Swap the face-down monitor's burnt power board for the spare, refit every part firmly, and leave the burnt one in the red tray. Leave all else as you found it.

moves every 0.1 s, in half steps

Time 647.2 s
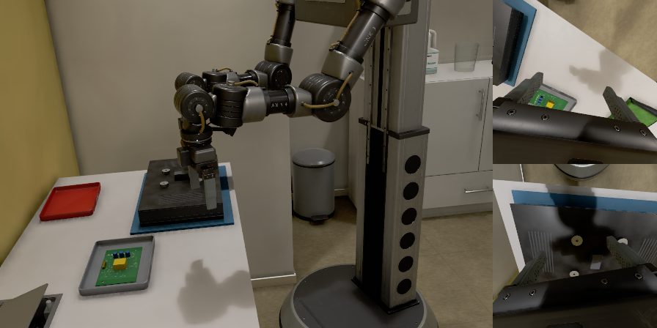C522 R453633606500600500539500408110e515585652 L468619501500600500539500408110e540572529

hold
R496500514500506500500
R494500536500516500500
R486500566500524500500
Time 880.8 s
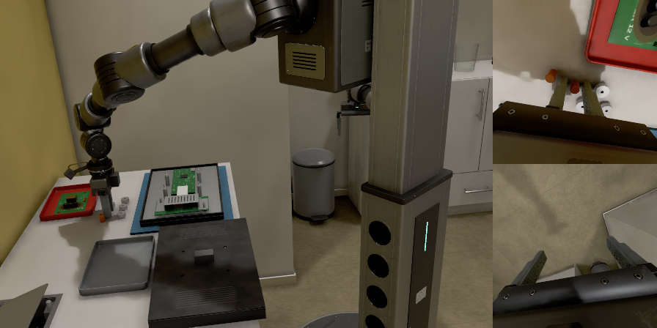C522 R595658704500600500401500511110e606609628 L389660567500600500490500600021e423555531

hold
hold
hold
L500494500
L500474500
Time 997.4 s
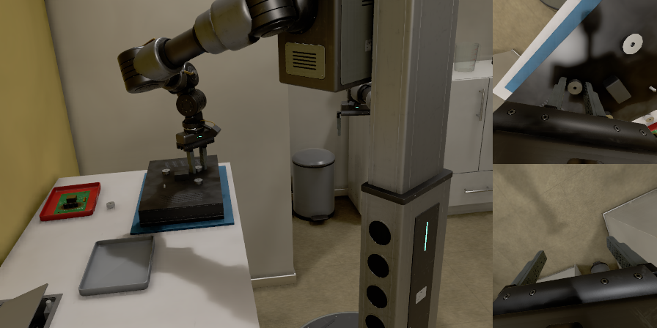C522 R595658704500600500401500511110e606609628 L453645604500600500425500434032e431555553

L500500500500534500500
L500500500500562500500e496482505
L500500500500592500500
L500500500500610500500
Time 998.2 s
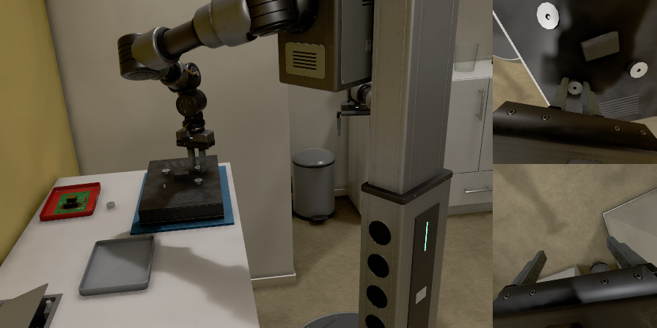C522 R595658704500600500401500511110e606609628 L453645604500600500414500551024e430547556

L500498500500620500500
L500498500500620500500e500470516
L500498500500620500500
L500498500500618500500
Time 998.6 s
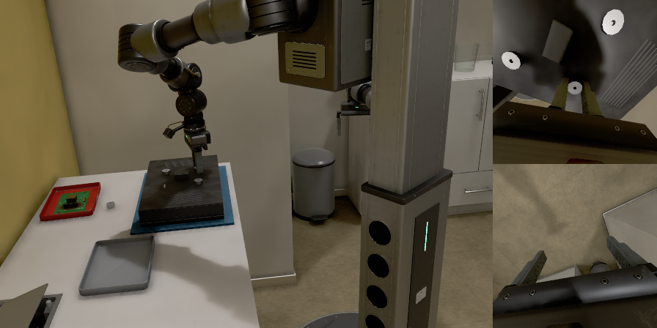C522 R595658704500600500401500511110e606608628 L453646604500600500477500597024e430542559

L500498500500620500500
L500498500498620501500e505470520
L500498500498620501500
L500498500500620500500
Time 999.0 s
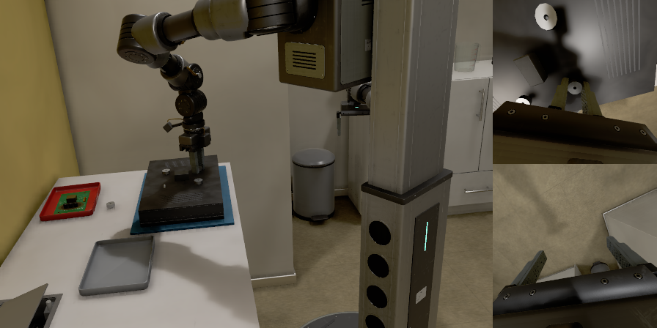C522 R595658704500600500401500511110e606608628 L453646604500600500553500585024e430537562

L500498500500620500500e502488508
L500498500500618500500e501500502
L500498500500618500500
L500498500500606500500e500502500
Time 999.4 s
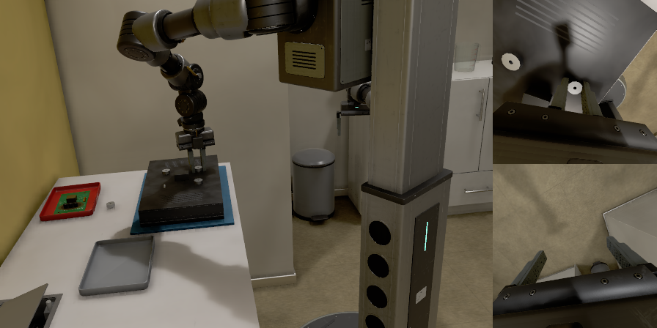C522 R595658704500600500401500511110e606608628 L453646604500600500598500522024e431536563

L500498500500584500500
L500498500500564500500
L500498500500556500500e501496502
L500498500500548500500
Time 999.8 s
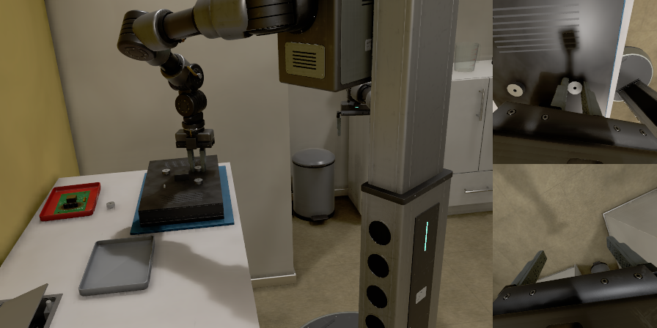C522 R595658704500600500401500511110e606608628 L453646604500600500598500478024e431535564

L500498500500534500500e498504497
L500498500500524500500
L499498498500520500500
L500498500500520500500
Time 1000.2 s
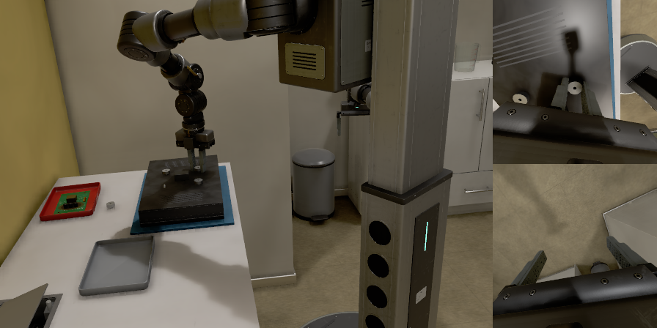C522 R595658704500600500401500511110e606609628 L453646604500600500593500462023e431536563

L500498500500518500500
L500498500500524500500
L500498500500536500500e500498500
L500498500500548500500e498510492
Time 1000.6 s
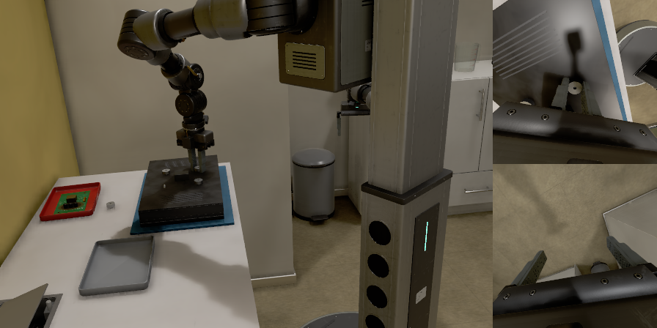C522 R595658704500600500401500511110e606609628 L453645604500600500584500445022e431535564

L500498500500552500500
L499498498500556500500
L500500500500500500500
hold
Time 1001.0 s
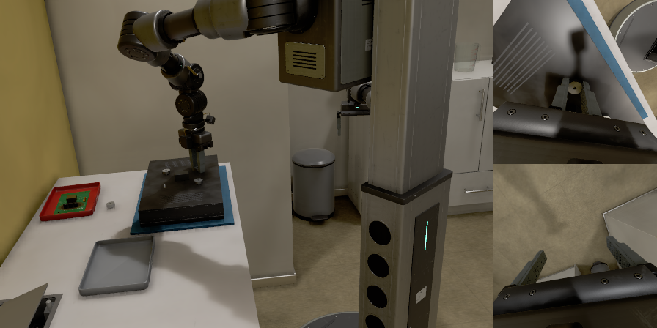C522 R595658704500600500401500511110e606608628 L453645604500600500573500432022e431536563

hold
hold
hold
L500500500500498500516
hold
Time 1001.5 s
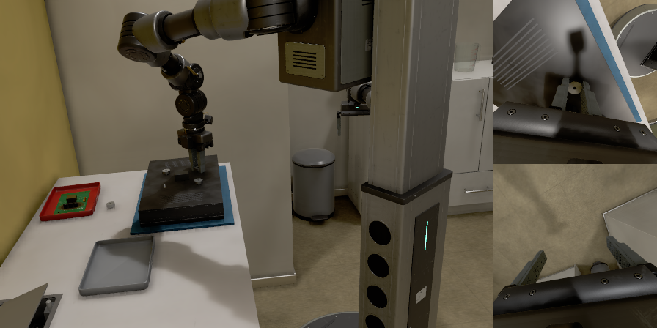C522 R595658704500600500401500511110e606608628 L453645604500600500575500434022e431537563

hold
hold
hold
L499484498500492500500
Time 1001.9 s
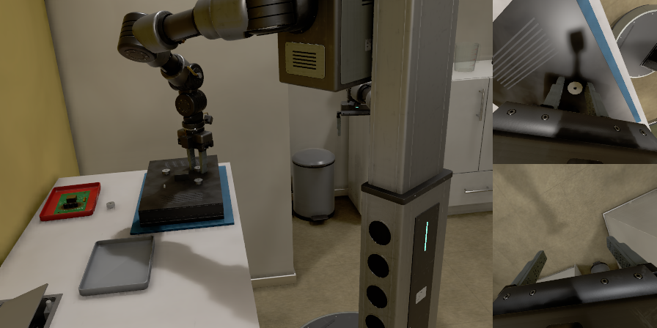C522 R595658704500600500401500511110e606608628 L453645604500600500576500435038e431537563

L496462498500480500500
L472450488500454500500
L440456477500424500500
L409472463500400500500
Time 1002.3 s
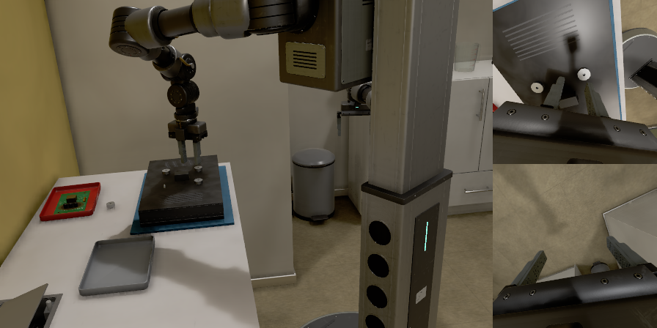C522 R595658704500600500401500511110e606608628 L446637602500600500594500466038e427532558

L394488458500392500500
L389498457500392500500
L389500457500392500500
L392500459500394500500e481504444
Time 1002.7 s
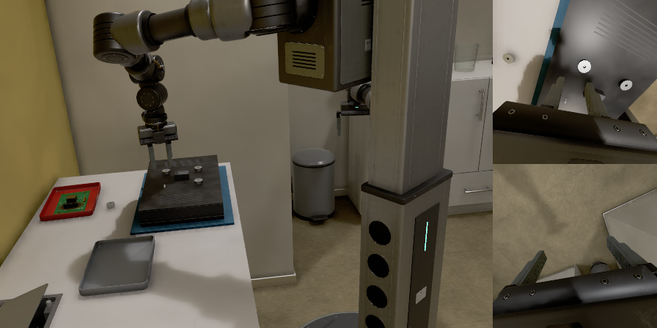C522 R595658704500600500401500511110e606608628 L424636593501600500593499538038e420534543

L391500457500394500500
L391500457500392500500
L389500457498392501500
L391508457498394501500
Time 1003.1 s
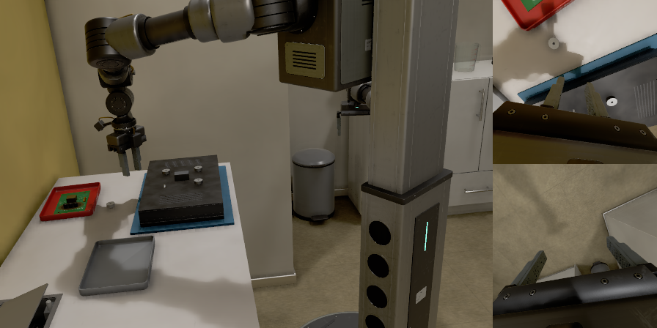C522 R595658704500600500401500511110e606608628 L403636585501600500545500589038e418535535

L395520460498392501500
L415542466499392503500
L441566479499394503500
L471574489501394502500
